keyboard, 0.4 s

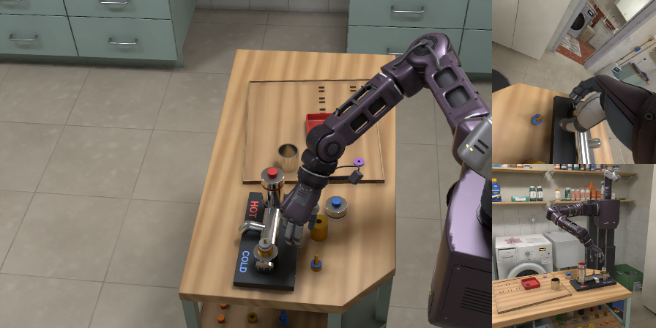R 50 1201 963, 0 100 0, -60 0 -80, 40, tips 13 13 105, 20 66 106, 5 65 105, -8 34 55, -18 33 50. Base. Camera 1319, -4 72 70, 100 6 0

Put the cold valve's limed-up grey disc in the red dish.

> a43 r8 e16
